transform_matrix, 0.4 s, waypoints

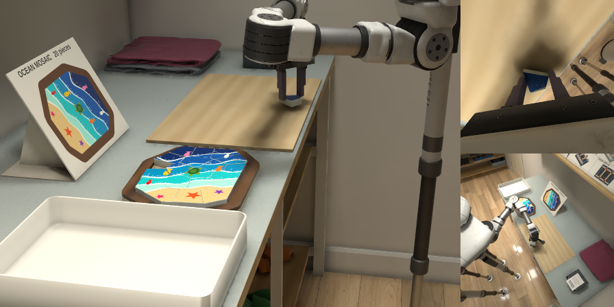R 454 -277 46, 0 0 -100, -93 -37 0, 45. Base. Camera 939 1526 626, -16 -91 -37, -98 18 -2
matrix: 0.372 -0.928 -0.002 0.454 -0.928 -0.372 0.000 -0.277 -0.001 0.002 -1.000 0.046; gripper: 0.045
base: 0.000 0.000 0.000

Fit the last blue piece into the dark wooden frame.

matrix: 0.342 -0.940 -0.004 0.470 -0.940 -0.342 0.003 -0.263 -0.004 0.003 -1.000 0.069; gripper: 0.040
